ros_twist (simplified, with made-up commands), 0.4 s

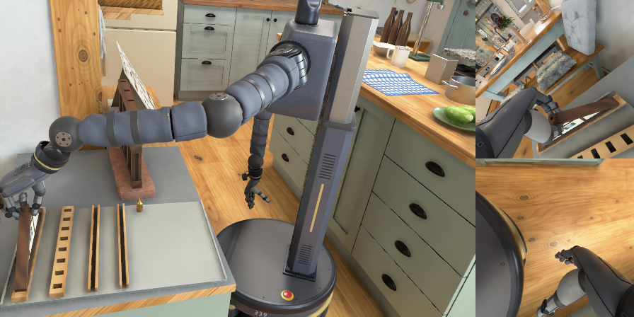R 121 -309 288, -65 17 -74, 69 -29 -67, 96, tips 15 -12 123, 21 106 124, 4 106 125, -13 107 122, -28 104 102. L 547 697 824, 0 0 -100, -88 -48 0, 16, tips 15 -30 124, 24 -61 125, 5 -61 125, -10 -40 61, -21 -40 55. Base. Camera -10 1325 1413, 14 -87 -48, -97 -22 12

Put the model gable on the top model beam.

right_twist: {linear: {x: 0.000, y: 0.000, z: 0.000}, angular: {x: 0.00, y: 0.00, z: 0.00}}
right_gripper: {position: 0.096}
right_thumb: {thumb_x: 0.000, thumb_y: 0.000, thumb_z: 0.000}
right_index: {index_x: 0.000, index_y: 0.000, index_z: 0.000}
right_middle: {middle_x: 0.000, middle_y: 0.000, middle_z: 0.000}
right_ring: {ring_x: 0.000, ring_y: 0.000, ring_z: 0.000}
right_little: {little_x: 0.000, little_y: 0.000, little_z: 0.000}
left_twist: {linear: {x: -0.001, y: -0.019, z: 0.096}, angular: {x: 0.00, y: 0.00, z: 0.00}}
left_gripper: {position: 0.001}
left_thumb: {thumb_x: -0.001, thumb_y: -0.002, thumb_z: -0.003}
left_index: {index_x: 0.000, index_y: 0.000, index_z: 0.000}
left_middle: {middle_x: 0.000, middle_y: 0.000, middle_z: 0.000}
left_ring: {ring_x: 0.001, ring_y: -0.002, ring_z: -0.011}
left_little: {little_x: -0.003, little_y: -0.002, little_z: -0.007}
cmd_vel: {linear: {x: 0.000, y: 0.000}, angular: {z: 0.000}}
